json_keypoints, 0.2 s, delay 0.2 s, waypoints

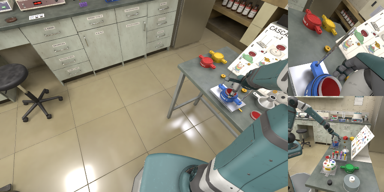R 528 -186 865, 0 0 -100, 92 -40 0, 64, tips 15 7 125, 21 85 126, 4 87 125. Base. Head 12 54. Camera 11 188 1419, 57 12 -81, 20 -98 0
{"arm": {"points": [527.7, -185.5, 985.3, 488.8, -168.9, 865.4, 566.3, -202.2, 865.3], "thumb": [15.4, 6.9, 124.5], "index": [21.3, 85.5, 125.6], "middle": [3.8, 87.0, 125.2]}, "base": [0.0, 0.0, 0.000], "head": [0.204, 0.948]}

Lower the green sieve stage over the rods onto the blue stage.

{"arm": {"points": [527.1, -185.2, 985.4, 488.4, -168.8, 865.4, 565.8, -202.2, 865.5], "thumb": [15.5, 6.9, 124.5], "index": [21.2, 86.3, 125.5], "middle": [3.8, 86.2, 125.2]}}
